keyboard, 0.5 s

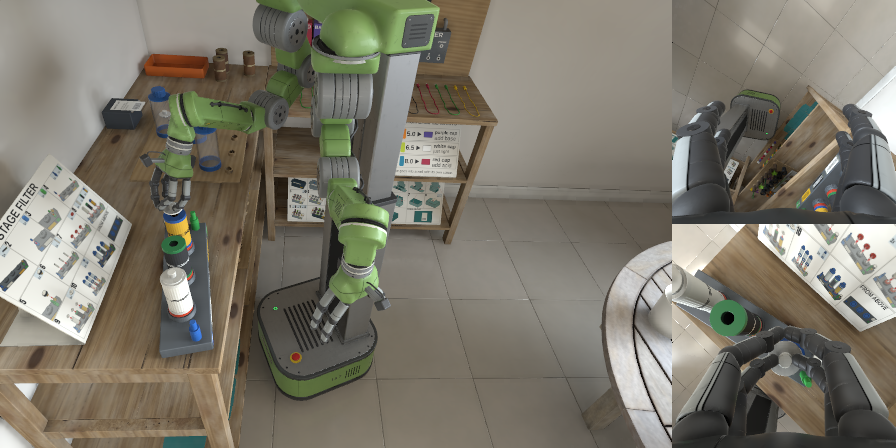R -382 746 840, -28 91 -31, -75 0 67, 0, tips 18 -6 146, 18 7 146, -18 16 146, -18 -14 146. L 84 743 524, 0 100 0, -81 0 -58, 126, tips 18 74 147, 18 -74 147, -18 -74 147, -18 74 147. Base. Camera 965, 5 68 73, 100 -8 0

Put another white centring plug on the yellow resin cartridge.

R> a1 f1 w2
